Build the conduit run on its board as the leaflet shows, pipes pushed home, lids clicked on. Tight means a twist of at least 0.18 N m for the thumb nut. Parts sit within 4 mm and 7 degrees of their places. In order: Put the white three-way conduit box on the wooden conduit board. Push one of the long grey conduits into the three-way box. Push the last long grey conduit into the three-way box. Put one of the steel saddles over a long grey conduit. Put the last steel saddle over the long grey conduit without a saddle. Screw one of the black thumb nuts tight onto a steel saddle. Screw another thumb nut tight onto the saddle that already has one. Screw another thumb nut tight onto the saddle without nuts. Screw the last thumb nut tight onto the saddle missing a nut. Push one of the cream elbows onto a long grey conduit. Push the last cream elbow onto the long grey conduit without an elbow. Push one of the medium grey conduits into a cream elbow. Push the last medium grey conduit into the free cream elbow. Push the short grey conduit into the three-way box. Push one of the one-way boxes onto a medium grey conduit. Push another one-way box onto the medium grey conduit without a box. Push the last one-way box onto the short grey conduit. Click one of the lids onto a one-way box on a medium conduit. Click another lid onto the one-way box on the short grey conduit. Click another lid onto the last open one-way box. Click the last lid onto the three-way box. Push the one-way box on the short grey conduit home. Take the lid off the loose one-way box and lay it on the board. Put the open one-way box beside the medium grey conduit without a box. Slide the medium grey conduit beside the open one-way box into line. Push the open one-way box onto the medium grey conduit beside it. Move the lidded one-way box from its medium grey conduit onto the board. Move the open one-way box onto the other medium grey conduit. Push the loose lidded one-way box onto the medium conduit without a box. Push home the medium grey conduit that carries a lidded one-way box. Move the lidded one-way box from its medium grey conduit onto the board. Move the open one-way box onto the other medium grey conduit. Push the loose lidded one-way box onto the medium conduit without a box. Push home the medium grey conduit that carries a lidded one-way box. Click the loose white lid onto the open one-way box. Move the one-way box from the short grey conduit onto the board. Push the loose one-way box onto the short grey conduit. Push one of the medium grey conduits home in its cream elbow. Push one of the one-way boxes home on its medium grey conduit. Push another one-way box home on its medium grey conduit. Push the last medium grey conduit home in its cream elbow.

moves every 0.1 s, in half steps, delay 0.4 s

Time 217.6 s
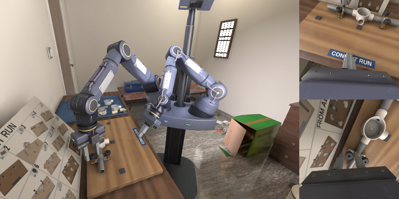C521 R447609356501600500542500591034e464510421 L491615400444573461442499582000e540512471

R502498501499424502500
R502498501499466502500
R504498502500528500500
R504498502500580500500
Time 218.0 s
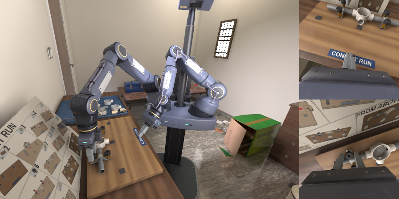C521 R447609356501600500465500594034e459512423 L491615400444573461442499582000e540512471

R504498502500604500500
R504498502500606500495
R504498502500608500500
R504498502500608500500
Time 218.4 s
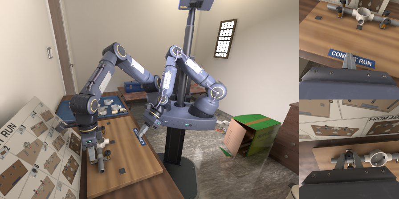C521 R447609356500600500478500598026e460512423 L491615400444573461442499582000e540512471

R504498502500608500500
R504498502500608500500e531494485
R504498502500610500500
R504498502500610500500
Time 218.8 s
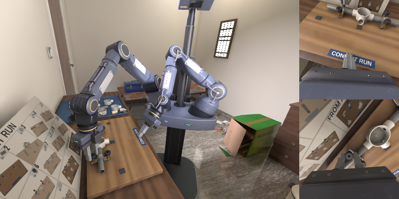C521 R447609356500600500563500578026e465510420 L491615400444573461442499582000e540512471

R504498502501606498500
R504498502501606498500
R504498502500610500500
R504498502500610500500
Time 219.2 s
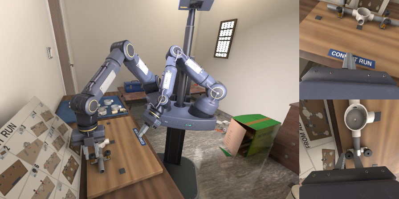C521 R447609356500600499599500517026e471508418 L491615400444573461442499582000e541512470

R504498502501608498500
R504498502501606498500
R504498502500606500500
R504498502500606500500
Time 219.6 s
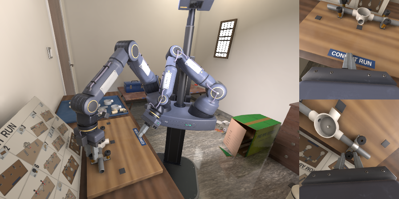C521 R447609356500600499581500441026e477507415 L491615400444573461442499582000e541512470

R504498502500608500500
R504498502500608500500
R504498502501606498500
R504498502501606498500
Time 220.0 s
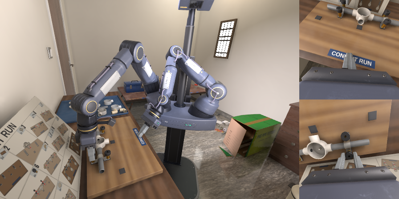C521 R447609356500600500513500401026e483508411 L491615400444573461442499582000e541512471

R504498502500606500500
R504498502502608501500
R504498502502610501500e535518478
R504498502500600500510
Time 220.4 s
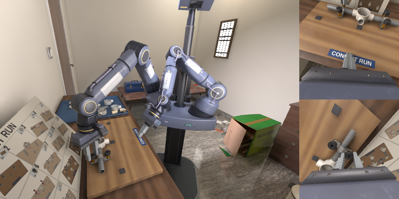C521 R447609356500600500438500422026e489509408 L491615400444573461442499582000e541512471

R502498501500572500508
R502498501500544500500
R501498503500518500500
hold
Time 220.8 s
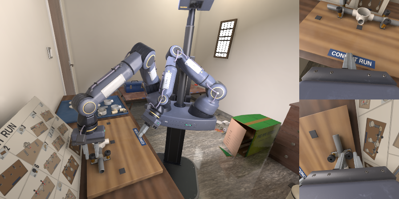C521 R447609356500600500401500489026e496512404 L491615400444573461442499582000e541512471

hold
hold
hold
hold
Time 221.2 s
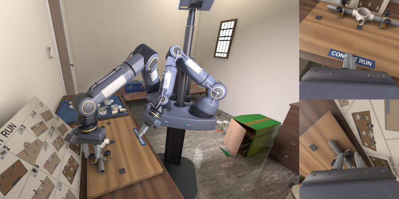C521 R447609356500600500400500509034e497513403 L491615400444573461442499582000e541512471

R502500501500456500500
R502500501500412500500
R502498501500394500500
R502496501500392500500
R502498501500392500500
R502498501500394500500
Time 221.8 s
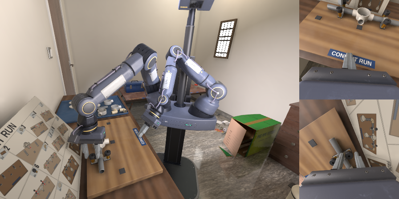C521 R447609356500600500403500477034e494512405 L491615400444573461442499582000e541512471

R504498502500394500500
R502498501500392500500
R502498501500394500500
R502498501500394500500
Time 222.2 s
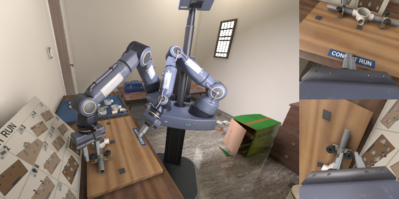C521 R447609356500600500459500409034e488509408 L491615400444573461442499582000e541512471

R504498502500394500500e475498512
R502498501500394500500
R502498501500392500500
R502498501500394500500
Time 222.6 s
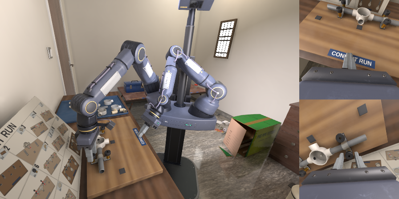C521 R447609356500600500528500404034e482508412 L491615400444573461442499582000e541512471

R504498502500392500500
R504498502500394500500
R502500501501394498500
R502500501500394500500
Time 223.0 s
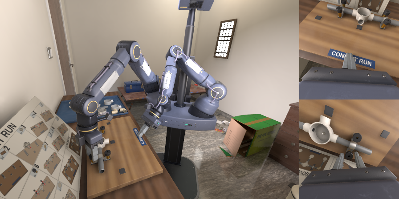C521 R447609356500600500589500454034e476508415 L491615400444573461442499582000e541512471

R502498501500392500500
R502496501500392500500
R502498501500392500500
R502498501500392500500
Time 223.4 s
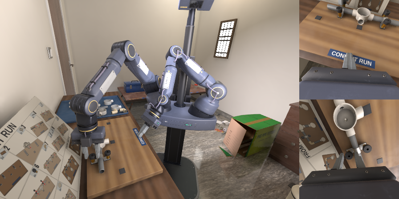C521 R447609356500600500591500541034e470509418 L491615400444573461442499582000e541512471

R504498502500394500500
R502498501498394499500
R502500501498394499500
R502500501500400500489
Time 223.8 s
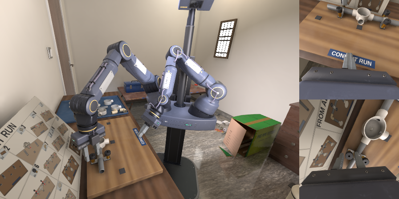C521 R447609356500600500542500591034e464510421 L491615400444573461442499582000e541512471

R504498502500426500500
R504498502500466500500
R502498501500528500500
R502498501500580500494
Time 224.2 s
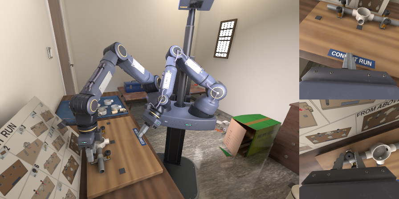C521 R447609356500600500459500591034e459512423 L491615400444573461442499582000e541512470

R502498501499604502500
R502498501499608502500
R502498501500608500500e529490484
R502498501500606500500
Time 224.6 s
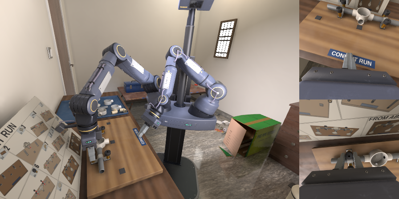C521 R447609356500600500478500598026e460512423 L491615400444573461442499582000e541512470

R502498501500610500500
R502498501500608500500
R502498501502608501500
R502498501502610501500
